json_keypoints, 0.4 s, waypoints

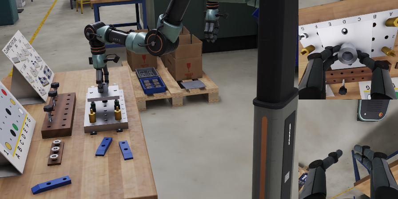R 371 -370 163, 0 0 -100, -8 100 0, 28, tips 0 -23 145, 12 22 146, -12 22 146. L 530 271 89, 0 -1 -100, -54 84 0, 34, tips 0 26 145, 12 -26 147, -12 -25 146. Base. Camera -685 1469 692, 58 -72 -37, -79 -61 -6
{"right": {"points": [371.8, -370.2, 283.0, 373.1, -393.9, 162.9, 369.4, -345.7, 163.1], "thumb": [0.0, -23.1, 145.1], "index": [11.5, 22.3, 146.5], "middle": [-11.5, 22.5, 146.4]}, "left": {"points": [530.2, 271.8, 209.0, 515.1, 293.7, 88.9, 544.2, 248.2, 89.2], "thumb": [0.0, 25.9, 144.9], "index": [11.5, -25.6, 146.5], "middle": [-11.5, -24.9, 146.2]}, "base": [0.0, 0.0, 0.000]}

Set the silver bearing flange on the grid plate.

{"right": {"points": [371.1, -370.3, 283.1, 372.5, -394.1, 163.0, 368.8, -345.9, 163.2], "thumb": [0.0, -23.2, 145.1], "index": [11.5, 22.4, 146.4], "middle": [-11.5, 22.6, 146.3]}, "left": {"points": [531.3, 268.6, 206.7, 520.3, 284.3, 86.7, 541.5, 251.1, 86.8], "thumb": [0.0, 2.3, 136.0], "index": [11.5, -6.1, 140.4], "middle": [-11.5, -6.1, 140.0]}, "base": [-0.1, 0.0, -0.001]}
